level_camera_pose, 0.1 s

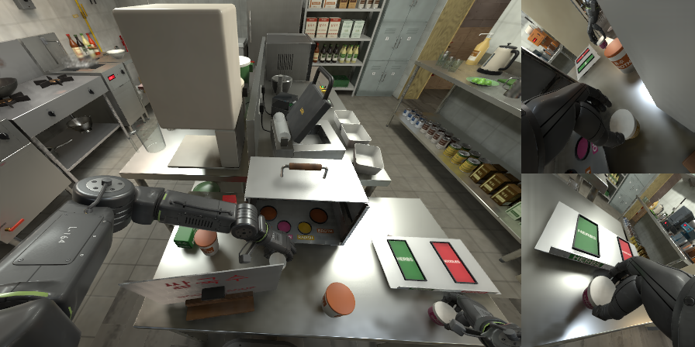R 505 627 98, -1 100 2, 55 -1 83, 49, tips 12 10 105, 17 72 105, 3 71 105, -10 66 102, -23 68 92. L 53 593 238, 0 100 0, -100 0 6, 50, tips 13 -8 105, 18 -70 106, 3 -70 106, -11 -70 102, -23 -72 92. Base. Camera 671, 0 70 72, 100 0 0
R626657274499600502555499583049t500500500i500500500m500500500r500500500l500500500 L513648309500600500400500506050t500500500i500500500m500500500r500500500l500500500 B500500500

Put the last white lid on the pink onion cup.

R626657274499600502555499584035t501511499i500494500m501497499r500501500 Lr500499500
